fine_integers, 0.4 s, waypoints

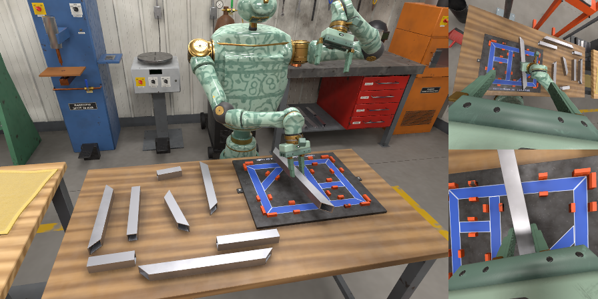R 549 81 82, 41 9 -91, 17 -98 -2, 32. L 407 210 456, 51 -26 -82, -10 -97 24, 110. Base. Camera 1352 -378 739, -83 17 -54, 18 98 3
54929,8084,8198,-30046,-2586,-6517,3188,40707,20989,45584,27722,-519,7817,11000,0,0,0

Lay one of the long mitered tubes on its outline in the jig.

52322,8864,10674,-28490,-7730,-6157,130,40677,20955,45587,27705,-519,7765,11000,-4,1,-2
